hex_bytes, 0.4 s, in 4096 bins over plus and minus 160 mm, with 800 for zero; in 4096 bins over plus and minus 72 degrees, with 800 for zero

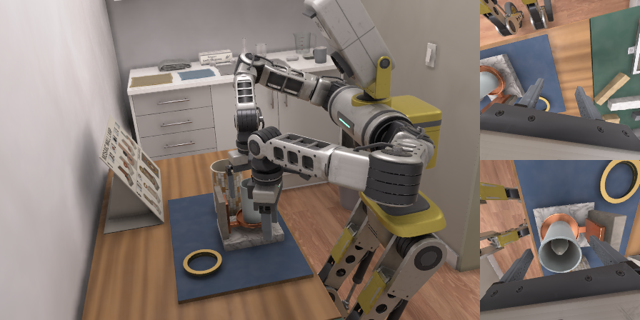R -11 590 1088, 0 100 0, -95 0 -32, 110. L 27 558 842, 0 100 0, -24 0 -97, 62. Base. Camera 1551, -3 42 91, 100 8 0

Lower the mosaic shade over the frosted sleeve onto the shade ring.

7938176F27FC7FF77B011800800800800800800704800800800
